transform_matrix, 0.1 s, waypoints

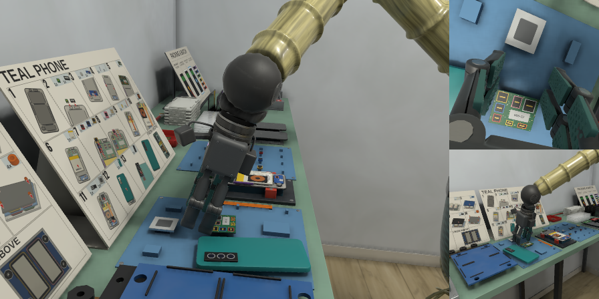R 586 386 31, 28 14 -95, 44 -90 0, 55. Camera 309 859 338, 42 -84 -34, -89 -46 4
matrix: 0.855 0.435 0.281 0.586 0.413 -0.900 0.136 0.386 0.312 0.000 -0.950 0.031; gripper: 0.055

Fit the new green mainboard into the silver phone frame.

matrix: 0.855 0.435 0.281 0.585 0.413 -0.900 0.136 0.386 0.313 -0.001 -0.950 0.034; gripper: 0.045
